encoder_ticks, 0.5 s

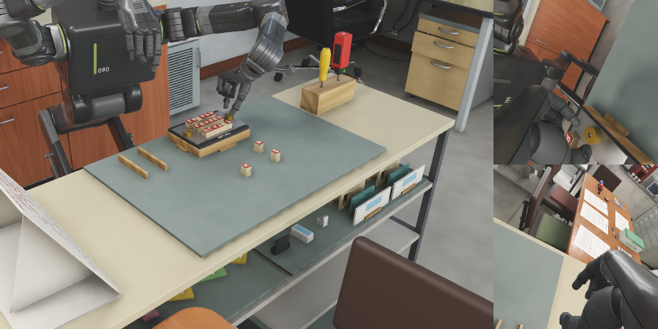R joints 140 23 -87 72 88 -91 49, 609 -103 323, 0 0 -100, 100 1 0, 21, tips 15 22 124, 15 72 126, 6 43 74, -10 40 66, -22 39 60. L joints 125 39 -109 83 141 -108 -150, 471 197 84, -4 -33 -94, 99 -14 0, 16, tips 16 -25 124, 16 -69 125, 6 -44 66, -10 -42 58, -22 -41 52. Torso joints 126. Base. Camera 1717 -582 793, -71 48 -52, 54 84 4
3641,2312,1055,2872,3048,1009,2604,21,15,22,124,15,72,126,6,43,74,-10,40,66,-22,39,60,3470,2493,803,2992,3654,824,342,16,16,-25,124,16,-69,125,6,-44,66,-10,-42,58,-22,-41,52,126,0,0,2048

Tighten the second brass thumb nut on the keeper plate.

3641,2312,1055,2871,3048,1009,2604,22,15,21,124,15,72,126,6,44,74,-10,40,66,-21,39,60,3586,2729,721,3247,3660,1287,930,18,16,-24,124,15,-70,125,6,-43,72,-10,-40,66,-21,-39,59,126,0,0,2048
